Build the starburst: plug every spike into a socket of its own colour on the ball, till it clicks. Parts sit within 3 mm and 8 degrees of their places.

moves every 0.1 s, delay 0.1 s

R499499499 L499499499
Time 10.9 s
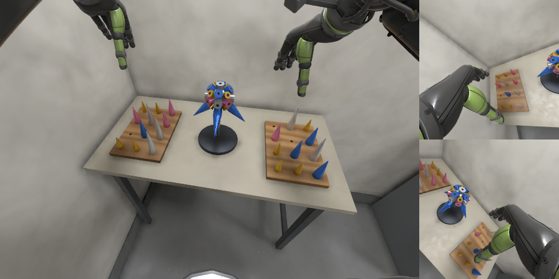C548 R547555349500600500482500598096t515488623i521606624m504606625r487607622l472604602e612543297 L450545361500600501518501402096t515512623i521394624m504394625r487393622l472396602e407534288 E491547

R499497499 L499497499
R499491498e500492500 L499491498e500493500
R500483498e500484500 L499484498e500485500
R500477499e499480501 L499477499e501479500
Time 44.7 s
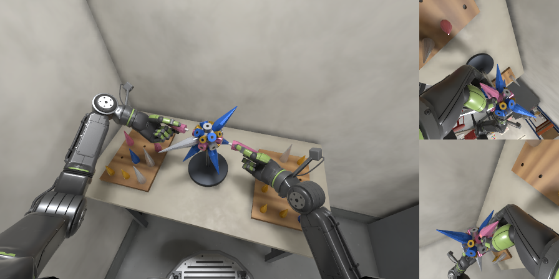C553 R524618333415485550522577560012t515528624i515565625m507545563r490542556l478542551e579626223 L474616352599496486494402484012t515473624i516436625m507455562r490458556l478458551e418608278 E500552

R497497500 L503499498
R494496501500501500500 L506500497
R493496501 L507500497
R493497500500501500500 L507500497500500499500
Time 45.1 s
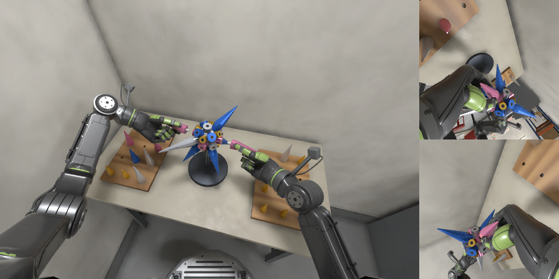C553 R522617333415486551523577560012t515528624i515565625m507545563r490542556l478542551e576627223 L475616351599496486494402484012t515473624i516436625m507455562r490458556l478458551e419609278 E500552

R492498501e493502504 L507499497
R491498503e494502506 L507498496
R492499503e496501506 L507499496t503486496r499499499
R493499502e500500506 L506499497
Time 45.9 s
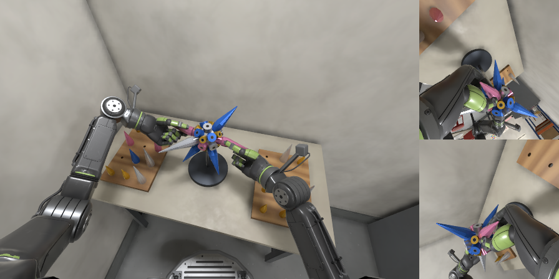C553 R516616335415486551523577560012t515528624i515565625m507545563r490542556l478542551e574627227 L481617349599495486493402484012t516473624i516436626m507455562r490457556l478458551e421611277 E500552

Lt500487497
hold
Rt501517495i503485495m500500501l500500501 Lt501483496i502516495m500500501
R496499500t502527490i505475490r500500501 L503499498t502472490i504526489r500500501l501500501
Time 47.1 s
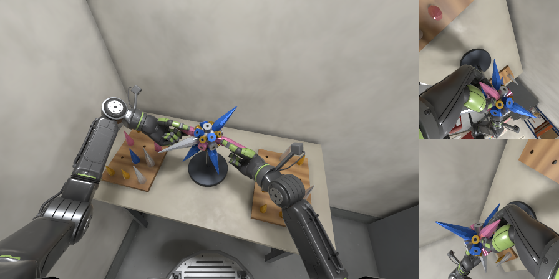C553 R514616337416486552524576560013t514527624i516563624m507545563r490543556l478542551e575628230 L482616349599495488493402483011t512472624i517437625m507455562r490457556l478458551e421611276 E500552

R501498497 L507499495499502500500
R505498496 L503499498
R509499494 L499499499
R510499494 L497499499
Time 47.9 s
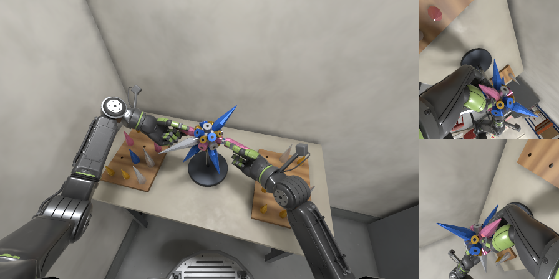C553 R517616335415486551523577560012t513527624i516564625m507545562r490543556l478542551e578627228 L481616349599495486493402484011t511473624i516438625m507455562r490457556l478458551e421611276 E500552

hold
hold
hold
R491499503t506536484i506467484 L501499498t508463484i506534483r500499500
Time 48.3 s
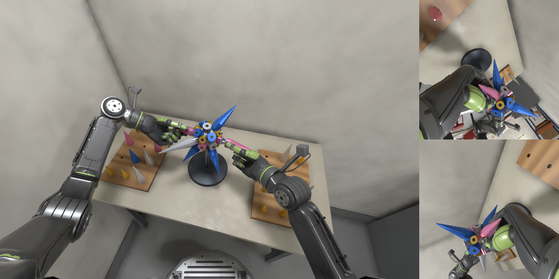C553 R517616335415486551523577560012t513527624i516564625m507545562r490543556l478542551e578626228 L481616349599495486493402484011t511473624i516438625m507455562r490457556l478458551e421611277 E500552

R482498506t506537484i506466484 L504499497i506534482
R481499505t505537484e487504510 L507499496
R481499505e492503511 L511499494i506535482
R486502504t503526488i504482490e495501510 L515499493
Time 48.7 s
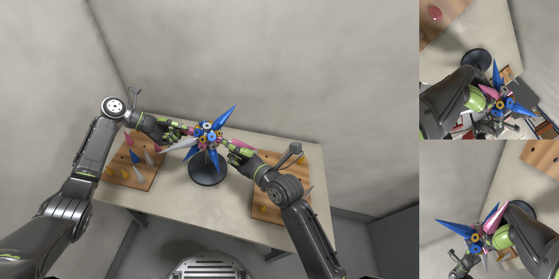C553 R513616337416485551523576560000t516540620i518549620m507545562r490543556l478542551e574628230 L481616350599495488493402484011t511473624i516438625m507455562r490457556l478458551e421611277 E500552

R483500504e492502510 L516499493
R482500505 L517499493
hold
R487501503 L512499496
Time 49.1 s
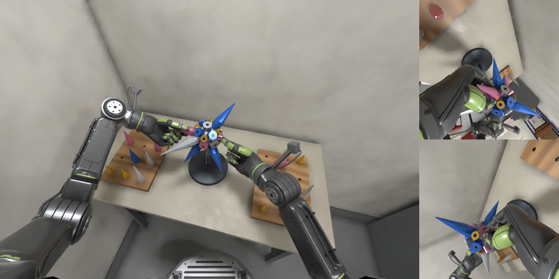C553 R512616338416485552524576560000t516541620i518549620m507545562r490543556l478542551e576627232 L481616349599496489494402483011t512473624i517438625m507455562r490457556l478458551e420611277 E500552

R493501500t503526488i504481490 L507499498
R498500499i504480490 L502499500
R501500498t503527487i504480489 L499499501
R502500497t499499503i498508505m499498512r500497510l501497509 L497499501
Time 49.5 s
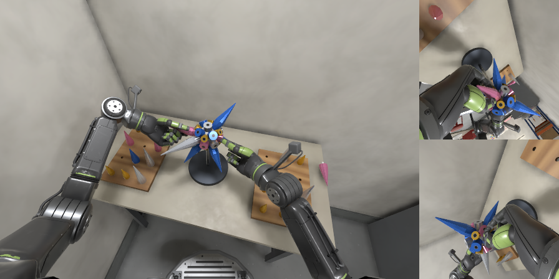C553 R513616337415485551523577560000t516541621i518549621m507545562r490543556l478542551e577627231 L481616349599495487493402484011t511473624i517438625m507455562r490457556l478458551e421611277 E500552

R503500498t500499503i499506504 L496499501
Rt500500502i499504503
Rt501504501i500499501
R500499499i500496500
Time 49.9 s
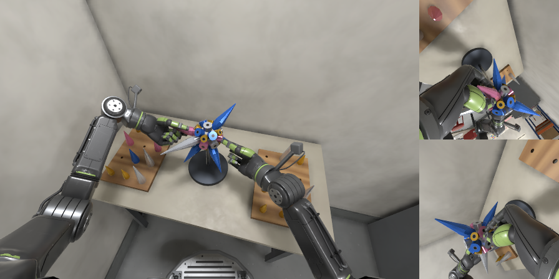C553 R514616337415485551523577560000t515540624i516555625m506543574r490540566l479538559e578627231 L481616349599495486493402484011t511473624i517438625m507455562r490457556l478458551e420610277 E500552

Rt501505498i501494498 L496499500
Rt502521491i504479491m500500497r500500498l500501498
Rt504533483i507468482r500500497l501500497
Rt505537479i508465478m501500497l501501497 L499499499
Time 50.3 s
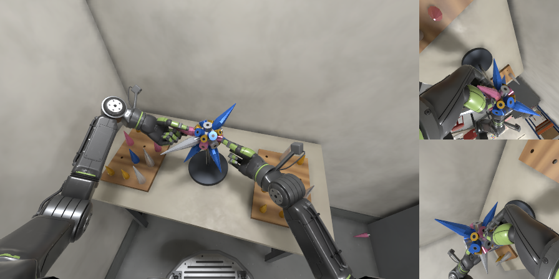C553 R514616336415485551523577560000t515543624i517552625m506543573r490540565l478539558e578627231 L481616349599495486493402484011t511473624i517438625m507455562r490457556l478458551e420610277 E500552

Rt506535480i508466479m501500497r500500497l501501497
Rt507534480i508467479m500500497r500500497 L499499499
Rt507533480i508468479m500500497r500500497l500500498
Rt507532480m500500497r500500497l500500498
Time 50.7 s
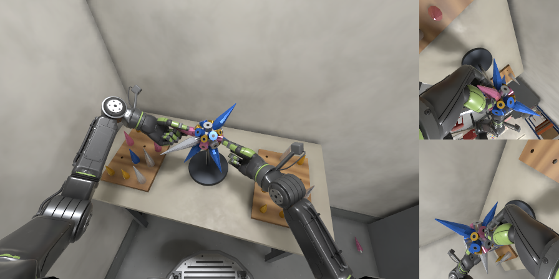C553 R514616336415485551523577560000t512545623i517551625m506543569r490540561l479540555e578627231 L481616349599495487493402484011t511473624i517438625m507455562r490457556l478458551e421611277 E500552

Rt506526484i507474484m500500497l500500498
Rt505517490i505482491m500500497r500501497l500501498
Rt505508495i504491496m500500497l500501498
Rt503500498i502499500m500500497r500501497l500501498
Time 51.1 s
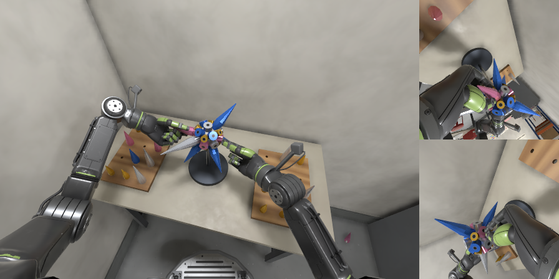C553 R514616336415486551523577560000t511545622i517551624m506543566r490541559l479540553e578627231 L481616349599495487493402484011t511473624i517438625m507455562r490457556l478458551e421611277 E500552

Rt502498499i502502501m500501497r499501498
Rm500501500r499501500l500501500 Lt507464485i505533483
Rt501498500i500502501m500501502l500500501 L498499499t503482495i502517494
R501499498t500495501i499505501m500499506r500500503l500499503 L496499500t500501500i500499500
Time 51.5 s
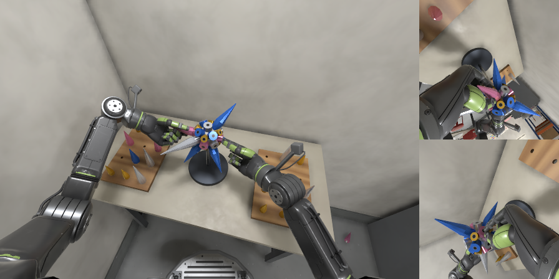C553 R514616336415485551523577560000t513541621i519553626m506544563r490542556l478541551e578627231 L481616349599495487493402484011t511473624i517438625m507455562r490457556l478458551e421611277 E500552

R503499498t500487502i498512501m500499509r500498507l501498506 L492499501t500502500i500498500
R505499497t500490502i498510500m500499509r500499505l500499504 L487499503t500504500i500496500
R507499496t501484502i498515500 L479499505t502505500i500493500m500501503r500502502l500501502
R511499495t501484501i498515500r500500502l500500502 L469499508t502503500i499494500m500501506r500503504l500501503
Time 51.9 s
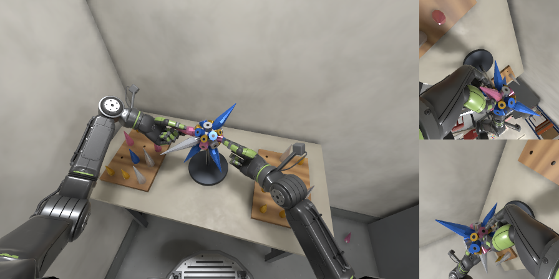C553 R515616336415485551523577560007t514531623i517563626m506543572r490540562l478540556e580626230 L478616350599495487493402484015t511475624i517436625m507455562r490457556l478458551e420610277 E500552

R515496493 L464495497500498500500t503501500m499500507r500502507l501503504
R518493491t500494500i499506499r500500502 L464490477500494500500i499499500m499500506l501501505
R521490488i500501499r500500502l501500501 L471487458500491500500m500500506r500500503
R523486486l501500501 L480485447500489500500t501501500i499498500m500500502r500500502l500500503
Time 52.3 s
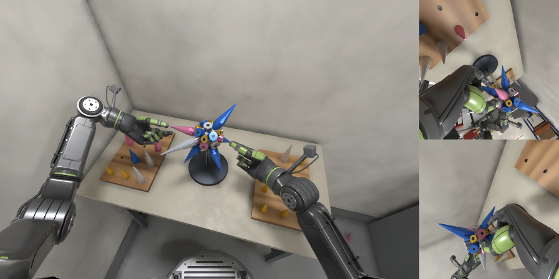C553 R522615332415486551523577560029t514516624i515577626m506543574r490541564l478540558e589623225 L462614345600495493494402484020t514478624i516430625m506456570r490459563l479461556e408611265 E500552

R523485487 L486484442500489500500m500500502r500500502
R522485489t500501500l500499501 L488483442500489499500m500500502r500500502l500500502
R518486491i499499500e521487492 L489484446500489499500m500500502r500500502e489504437
R514489492e517488493 L490486450500490500500e496502441
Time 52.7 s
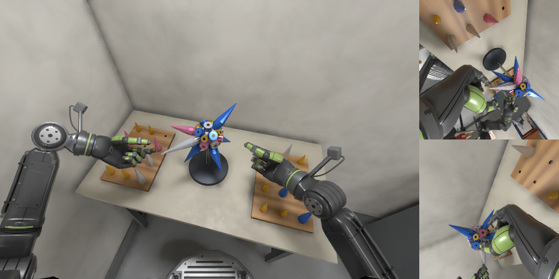C553 R532608328415486551523577560028t514517624i516577626m506543574r490541566l479539559e599617222 L456607322599496511497402483022t515479624i515428625m506456574r490459565l478461559e401614237 E500552

R510491494e511491494 L492489461500493500500l501500501
R507494496e507494496 L495492474500496499500
R504497499e504497498 L498496486500498499500
R502499500e501499499
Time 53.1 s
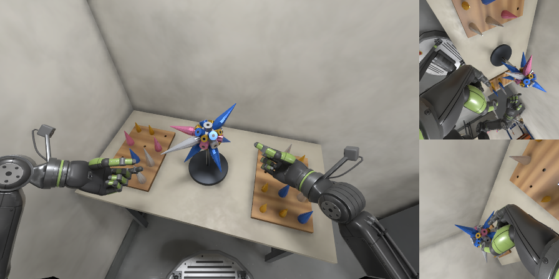C553 R536605326415486551523577560027t514517624i515576626m506543574r490540566l478539560e602614221 L453603308598496520499402483022t515479624i515427625m506456574r490459566l479461560e401614224 E500552

Re500500499
L500500501
hold
hold
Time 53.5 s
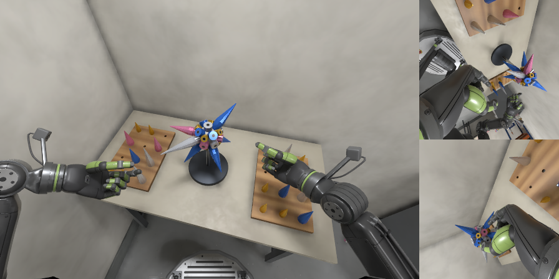C553 R536605326415486551523577560027t514517624i515576626m506543574r490540566l478539560e602614220 L453603306598495521499402483022t515479624i515427625m506456574r490459566l479461560e401614222 E500552

hold
R501500501 L500499501
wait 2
L500500500
E492501
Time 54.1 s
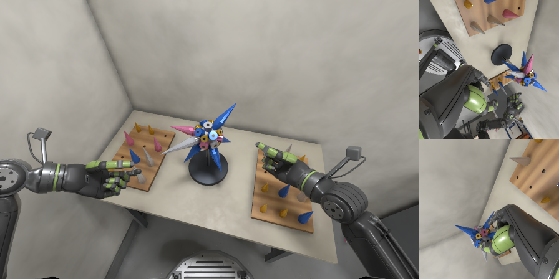C553 R536605326415486551523577560027t514517624i515576626m506543574r490540566l478539560e602614221 L453603306598495520499402483022t515479624i515427625m506456574r490459566l479461560e401614222 E500552

E471501
E440503
E408504
E380505
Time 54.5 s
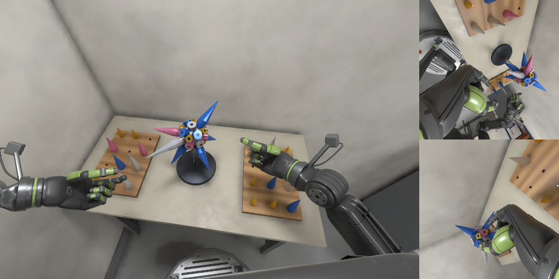C553 R515605331406486532510577563027t514517624i515576626m506543574r490540566l478539560e602614242 L437603294591495541503402483022t515479624i515427625m506456574r490459566l479461560e405613201 E488553

E361506
E352506
E355506
E368505
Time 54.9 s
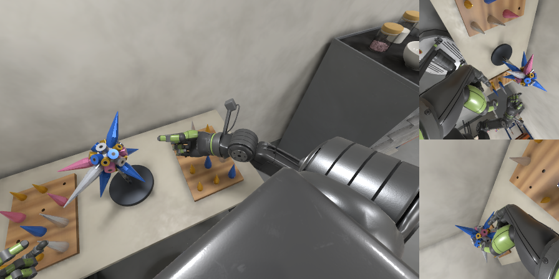C555 R454604320405486471471577557027t514517624i515576626m506543574r490540566l478539560e576613298 L412603245551495586512402487022t515479624i515427625m506456574r490459566l479461560e439613150 E452554

R500500500 E391504
E422503
E456502
hold
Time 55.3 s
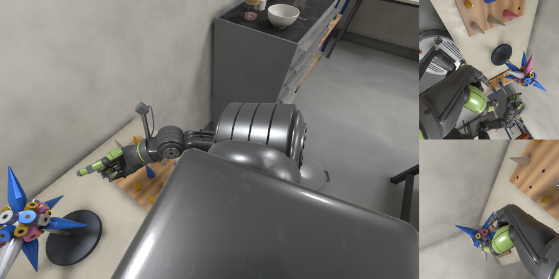C556 R423604294424486437451577542027t514517624i515576626m506543574r490540566l478539560e544613321 L413602209513495599516402493022t515479624i515427625m506456574r490459566l479461560e475612132 E429555

hold
hold
hold
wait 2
B499499501
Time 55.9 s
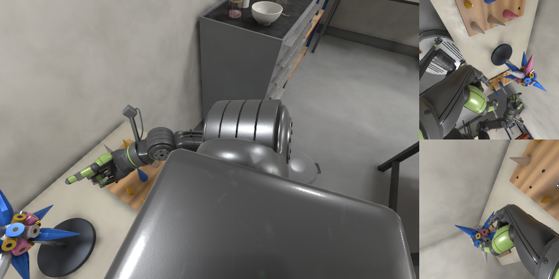C556 R421604292425486435450577540027t514517624i515576626m506543574r490540566l478539560e542613322 L414602207511495599516402494022t515479624i515427625m506456574r490459566l479461560e477612131 E428555

B495494505
B489485512
B482476519
B475468525
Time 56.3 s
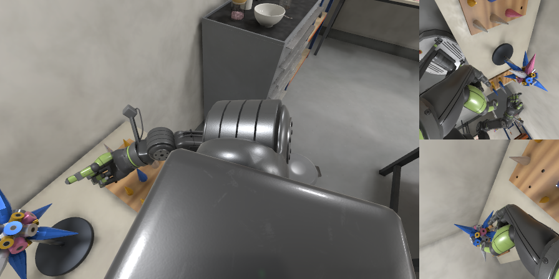C555 R422604293425486435450577541027t514517624i515576626m506543574r490540566l478539560e543613322 L414603207511495599516401493022t515479624i515427625m506456574r490459566l479461560e477612132 E428555

B470460531
B466455536
L500499500500499500500 B463451539
B462449540
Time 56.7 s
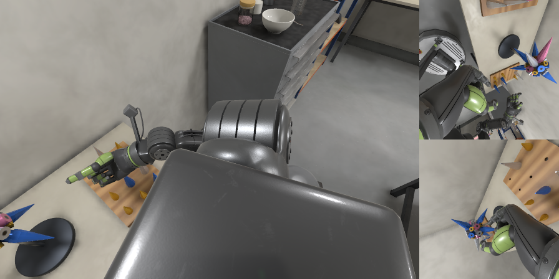C556 R421604293425486435450577540027t514517624i515576626m506543574r490540566l478539560e542613323 L414602207511495599516402494022t515479624i515427625m506456574r490459566l479461560e478613132 E428555

B462448541
B463449540
B465452538
B469457534
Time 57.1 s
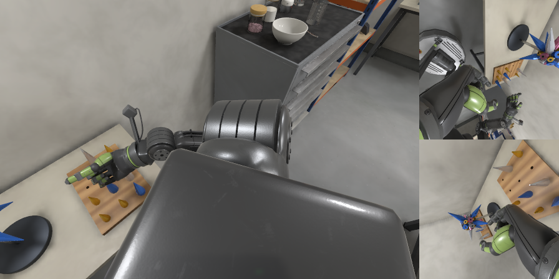C556 R421604292425485435450577540027t514517624i515576626m506543574r490540566l478539560e541613322 L414602206510495599517402494022t515479624i515427625m506456574r490459566l479461560e477612131 E428555

B473464529
B478471524
B484479517
B491489509
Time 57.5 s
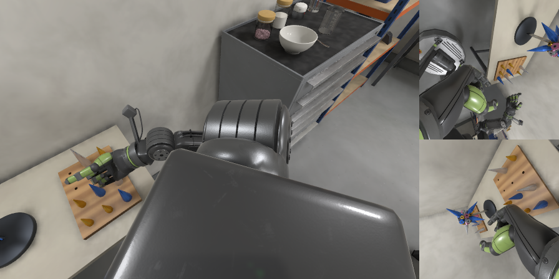C556 R421604292425485435450577540027t514517624i515576626m506543574r490540566l478539560e540613321 L413602206510495599517402494022t515479624i515427625m506456574r490459566l479461560e476612131 E428555

B497497503
B500500501
B499499501
B498498501
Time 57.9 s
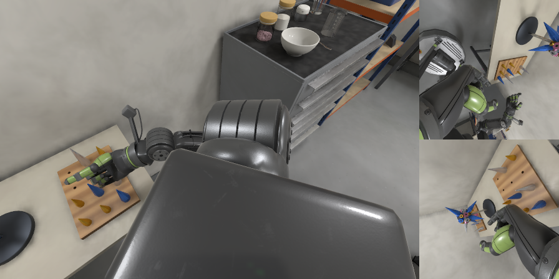C556 R421604292425486435450577541027t514517624i515576626m506543574r490540566l478539560e542613323 L414602207510495599516402494022t515479624i515427625m506456574r490459566l479461560e478612132 E428555

B498497502
B497496503
B496495503
B496495504
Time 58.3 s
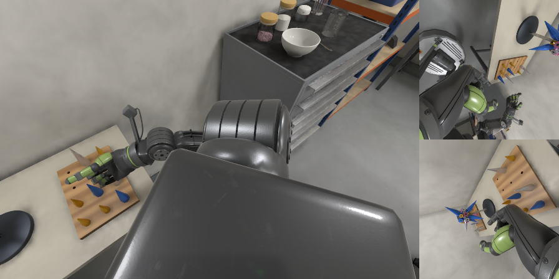C556 R421604292425485435450577540027t514517624i515576626m506543574r490540566l478539560e542613322 L414602206510495599516402494022t515479624i515427625m506456574r490459566l479461560e478612131 E428555

B496495504
B496495505
B495494505
B495493506
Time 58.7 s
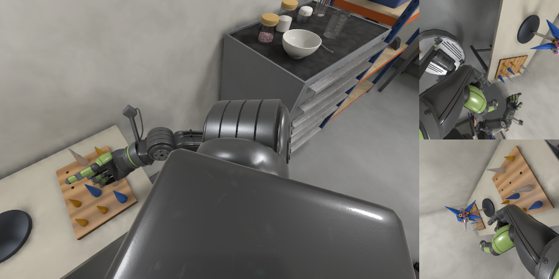C556 R421604292425486435450577540027t514517624i515576626m506543574r490540566l478539560e542613322 L414602206510495599516402494022t515479624i515427625m506456574r490459566l479461560e478612132 E428555

B494493506
B494492506
B494492506
B494492506
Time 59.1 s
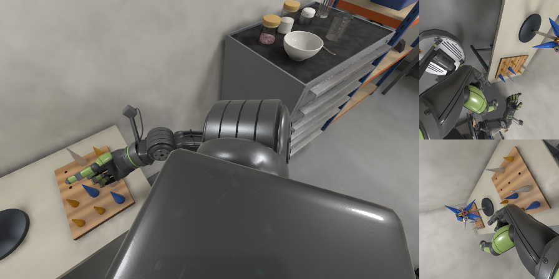C556 R421604292425486435450577540027t514517624i515576626m506543574r490540566l478539560e542613322 L414602206510495599516402494022t515479624i515427625m506456574r490459566l479461560e478612132 E428555

B493492507
B493492507
B494492507
B494492506
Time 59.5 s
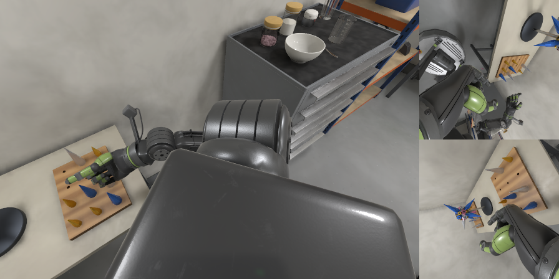C556 R421604292425485435450577540027t514517624i515576626m506543574r490540566l478539560e542613322 L414602206510495599516402494022t515479624i515427625m506456574r490459566l479461560e477612131 E428555

B493491506
B493492507
B494492507
B494492506
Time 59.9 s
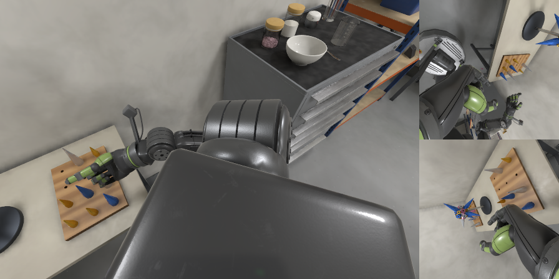C556 R421604292425485435450577540027t514517624i515576626m506543574r490540566l478539560e542613322 L414602206510495599516402494022t515479624i515427625m506456574r490459566l479461560e477612131 E428555

B494493505
B495494505
B495494505
B495494505
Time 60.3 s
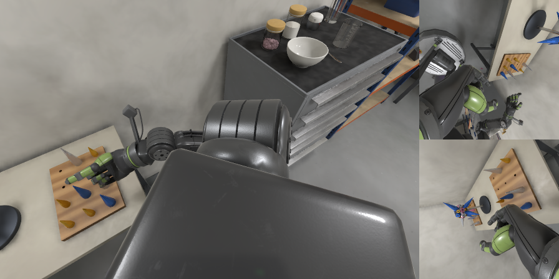C556 R421604292425485435450577540027t514517624i515576626m506543574r490540566l478539560e542613322 L414602206510495599516402494022t515479624i515427625m506456574r490459566l479461560e477612131 E428555

B496494505
B497495504
B497496503
B497497503
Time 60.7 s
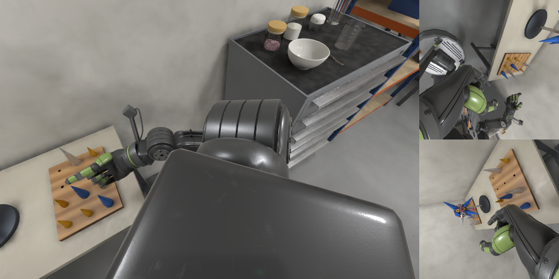C556 R421604292425485435450577540027t514517624i515576626m506543574r490540566l478539560e542613322 L414602206510495599516402494022t515479624i515427625m506456574r490459566l479461560e477612131 E428555

B498497503
B498498502
hold
hold
